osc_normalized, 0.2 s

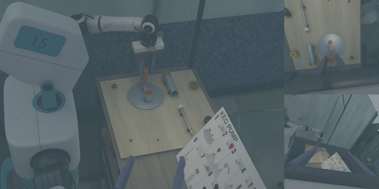R 318 -332 1323, 48 86 -13, 85 -43 31, 128. L 499 382 984, 0 1 -100, -100 -4 0, 36. Base. Camera 72 -948 2212, 21 68 -70, 97 -25 6

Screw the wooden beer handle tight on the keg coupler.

[0.000, 0.000, 0.000, 0.000, 0.000, 0.000, -1.00, 0.000, 0.000, 0.000, 0.001, 0.001, 0.714, 0.44, 0.000, 0.000, 0.000]
